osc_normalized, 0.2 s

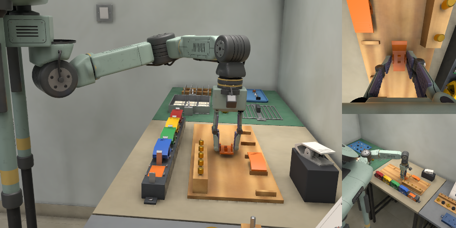R 665 -271 34, -1 -1 -100, -95 33 1, 39. Base. Camera 287 -1147 350, 24 94 -25, 97 -25 1

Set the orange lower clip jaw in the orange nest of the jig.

[0.001, 0.001, 0.002, 0.000, 0.000, 0.000, 1.00, 0.000, 0.000, 0.000]
